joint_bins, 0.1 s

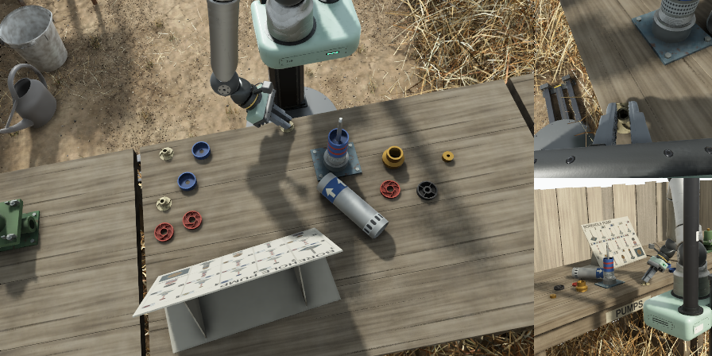R joints 39 31 0 134 59 51 19, 374 -78 26, 25 66 -71, 94 -35 0, 14. Torso joints 465. Base. Camera 1102 -170 1124, -45 1 -89, 17 98 -8

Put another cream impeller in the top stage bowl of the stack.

128 127 128 128 128 128 129 0 128 128 128 128
